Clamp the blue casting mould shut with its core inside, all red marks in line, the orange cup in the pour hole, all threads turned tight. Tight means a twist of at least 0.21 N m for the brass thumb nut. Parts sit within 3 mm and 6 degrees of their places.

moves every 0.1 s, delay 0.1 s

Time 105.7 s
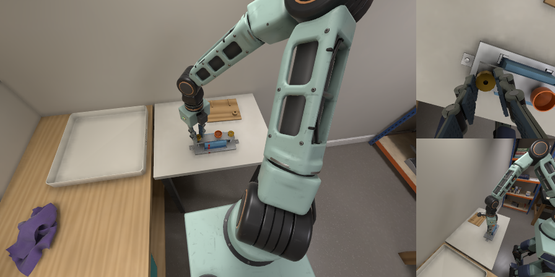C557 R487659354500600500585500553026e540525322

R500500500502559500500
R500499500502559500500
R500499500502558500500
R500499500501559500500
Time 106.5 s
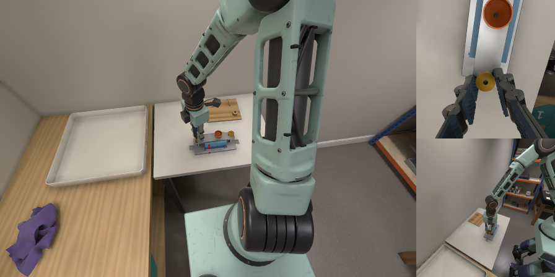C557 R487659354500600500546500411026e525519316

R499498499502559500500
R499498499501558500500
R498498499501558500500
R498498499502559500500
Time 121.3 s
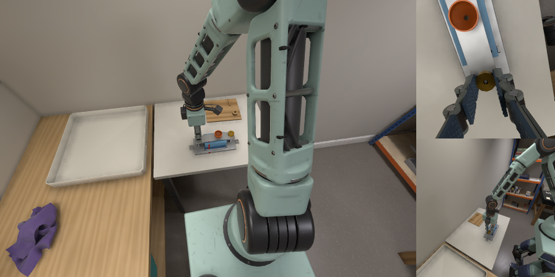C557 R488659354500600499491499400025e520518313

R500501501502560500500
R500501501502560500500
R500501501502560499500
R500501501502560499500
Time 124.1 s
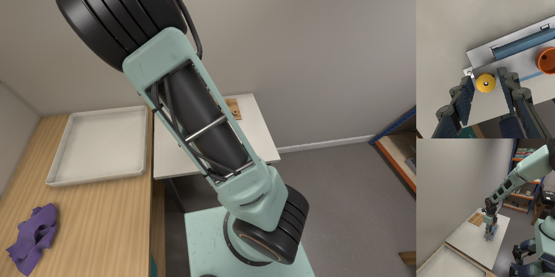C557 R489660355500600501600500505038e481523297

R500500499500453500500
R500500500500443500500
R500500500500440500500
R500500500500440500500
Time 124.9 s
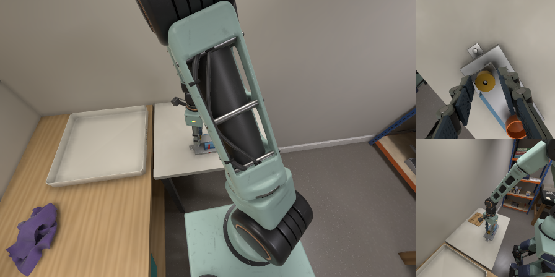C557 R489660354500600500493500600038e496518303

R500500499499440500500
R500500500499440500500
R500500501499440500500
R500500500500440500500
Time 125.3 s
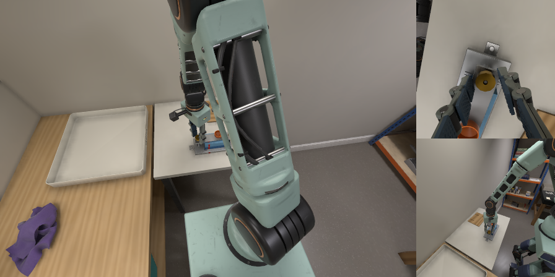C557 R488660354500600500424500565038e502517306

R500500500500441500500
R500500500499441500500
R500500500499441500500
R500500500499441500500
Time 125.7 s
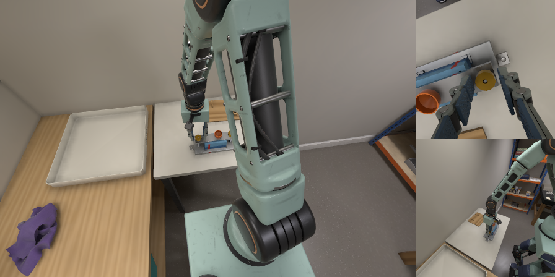C557 R488660354500600501404500471038e511517309

R500500499499441500500
R500500500499440500500
R501500500499440499500
R501500500499440499500
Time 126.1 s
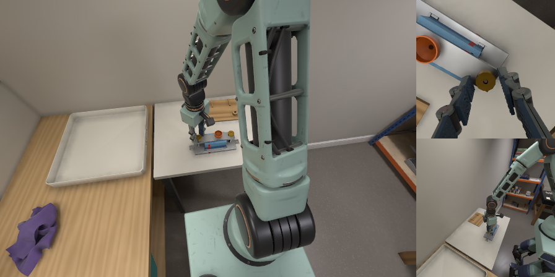C557 R488660354500600501463500407038e518517312

R500500500499441500500
R500500500499441500500
R500500500499440500500
R500500500498440500500e523507510
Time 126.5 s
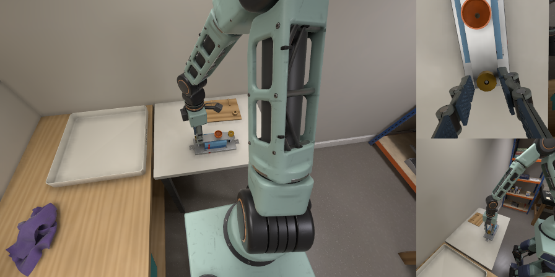C557 R487659354500600501539501408038e524518315

R500500500498440500500
R500500500499440499500
R500500499499445500462
R500500499499465500500
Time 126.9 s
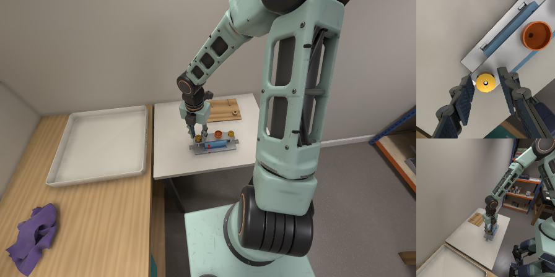C557 R487659354500600500597500474038e532522319

hold
hold
hold
hold
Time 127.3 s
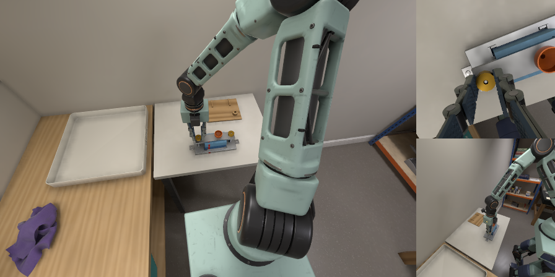C557 R487659354500600500600500505025e536523320

R501500500500504500500
R501500500501525500500
R501500500501547500500
R501500500501558500500
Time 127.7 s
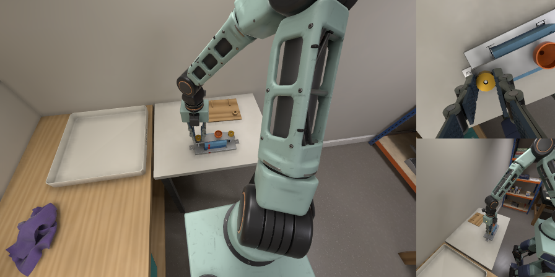C557 R487659354500600500598500481025e532522319

R501501500502560500500
R500501500502560500500
R500501500502560500500
R500501501501560500500
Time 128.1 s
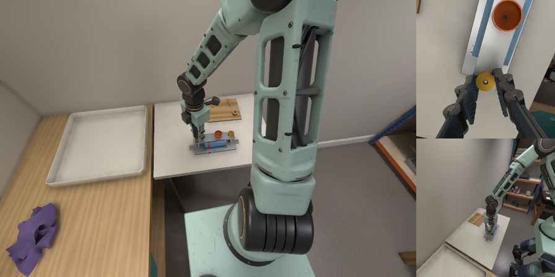C557 R487659354500600500547500412025e524519315

R500501501502559500500
R500501501502559500500
R500501501502559500500
R500501501502559500500
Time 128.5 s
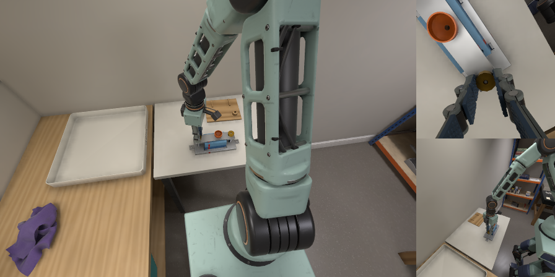C557 R488660354499600500461499408025e517517312

R500501501502560499500
R500501501501559499500
R500501501501559499500
R500501501501559499500
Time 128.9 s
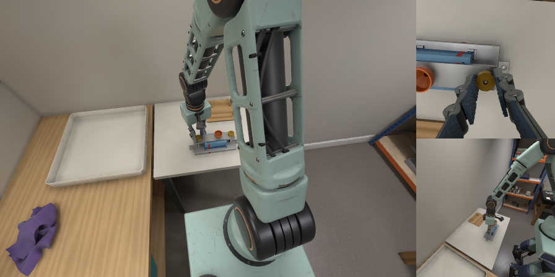C557 R488660354499600500407499462025e512517310

R500501501501559499500
R500501501501560499500
R500501501501559499500
R500501501501559499500
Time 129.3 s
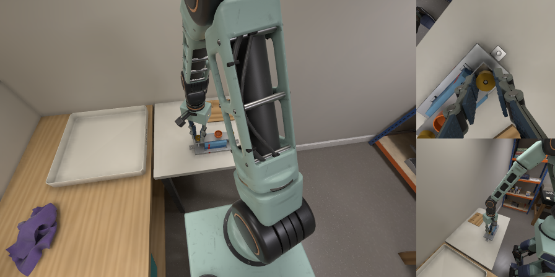C557 R488660354499600500418499557025e503517306

R500501501501560499500
R500501501500560499500
R500501501500559499500
R500501501500559499500
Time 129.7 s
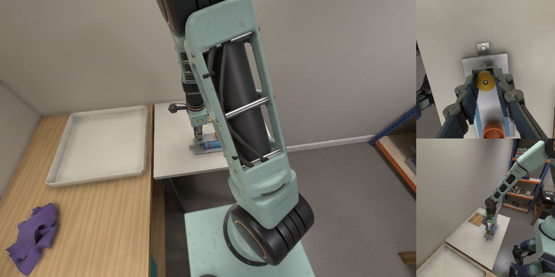C557 R489660354499600500494500600025e495518303

R500501501500559499500
R500501501500559499500
R500501501500559499500
R500501501499559500500
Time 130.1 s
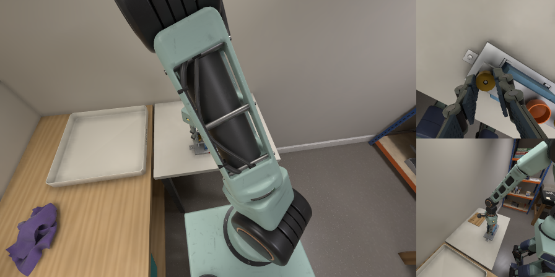C557 R489660354499600501565500576025e489520300

R500501501499556500500
R500501501500536500500
hold
hold
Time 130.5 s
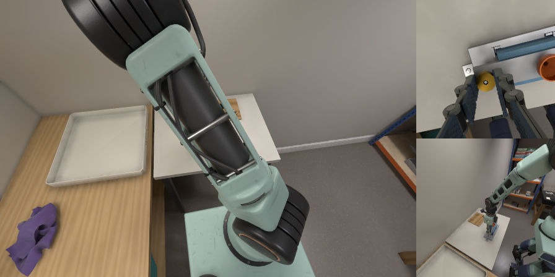C557 R489660355499600501599500513025e481523298

hold
R500501500500502500515
hold
hold
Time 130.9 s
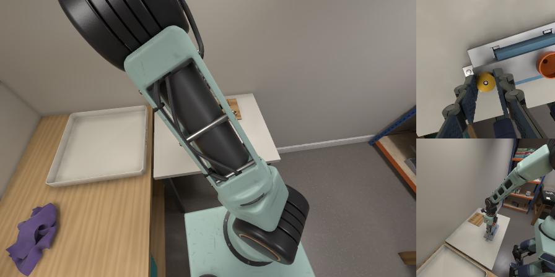C557 R489660355499600501599500511035e481523297

hold
hold
hold
R500493500
R500484500500499500500
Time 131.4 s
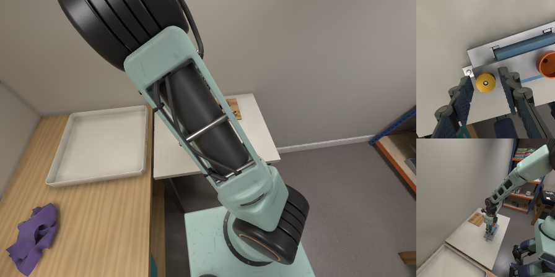C557 R489660354500600501599500511040e481523297

R501472499501494500500
R501465499503486500500
R501466500506475501500
R500472500508466501500
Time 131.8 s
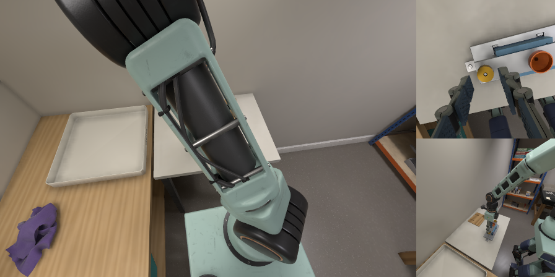C557 R489647355499600504597500525040e489514288

R500475501510461500500
R500476500510460499500
R501478500510464498500
R500481501509469497500
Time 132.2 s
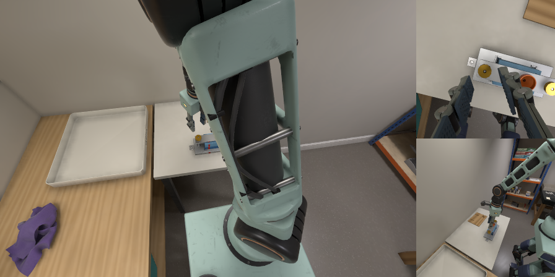C557 R489636355493598517568492573040e505505279

R499486501507477498500
R500491500505485498500
R500496500502492499500
R500499500
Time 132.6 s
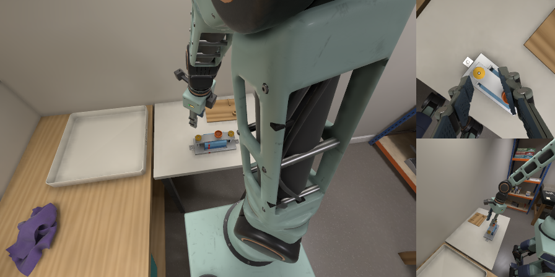C557 R489631355490597524543483589040e512503275

hold
R500500500500501500500
hold
hold
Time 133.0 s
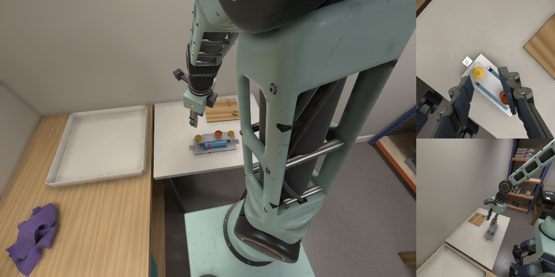C557 R489630355490597524541482589040e512503275

hold
hold
hold
hold
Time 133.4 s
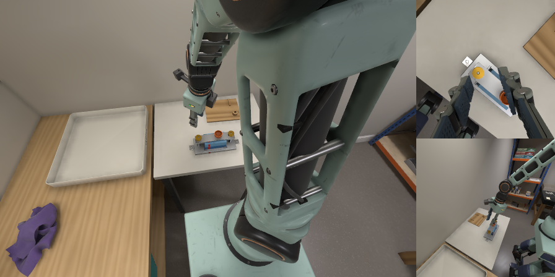C557 R489630355490597524541482589040e512503275

hold
hold
hold
hold
